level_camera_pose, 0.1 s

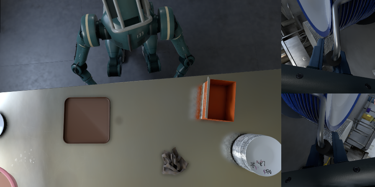R -150 1684 33, 59 48 -65, 66 -75 4, 16. L 64 1686 43, -47 46 -75, 65 76 6, 16. Base. Camera 2000, -2 99 13, 100 2 0
R462921258559548435566425504016 L516921261453546425565576506016 B500500500

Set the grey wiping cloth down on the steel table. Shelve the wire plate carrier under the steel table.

R465921258561546435565424507000 L514922259453545425564577506000
